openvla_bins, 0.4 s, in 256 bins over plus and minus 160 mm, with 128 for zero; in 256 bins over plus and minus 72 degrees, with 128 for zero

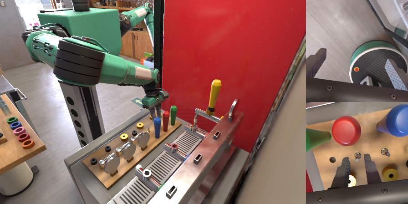R 19 75 825, 16 89 43, -67 42 -62, 26. L 58 -181 1373, 1 84 54, 2 54 -84, 110. Base. Camera 1431, -1 -84 -55

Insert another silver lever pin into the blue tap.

128 144 139 127 127 128 61 128 128 128 128 128 128 255 128 128 128
